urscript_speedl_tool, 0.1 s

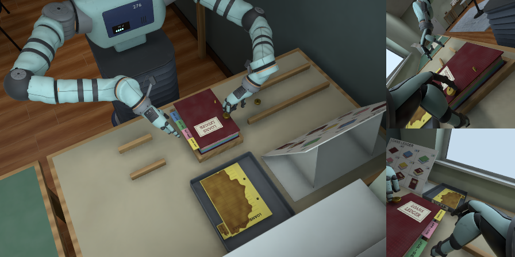R -114 901 624, 44 87 23, 46 0 -89, 51, tips 13 -4 105, 12 82 106, 5 37 62. L 96 932 706, -1 100 0, 87 0 50, 38, tips 13 2 104, 25 -60 106, 5 -37 62. Base. Camera 1809, -4 83 56, 100 5 0

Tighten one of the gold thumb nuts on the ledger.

speedl(in_tool([-0.004, 0.003, -0.002, 0.00, 0.00, 0.00]), a=5) # right
rq_move(95) # right
set_thumb([0.000, 0.000, 0.000]) # right
set_index([0.000, 0.000, 0.000]) # right
set_middle([0.000, 0.000, 0.000]) # right
speedl(in_tool([0.036, -0.059, -0.001, 0.00, 0.00, 0.00]), a=5) # left
rq_move(106) # left
set_thumb([0.000, 0.000, 0.000]) # left
set_index([-0.027, -0.025, -0.013]) # left
set_middle([0.000, 0.000, 0.000]) # left
set_base([0.001, 0.000, -0.01])
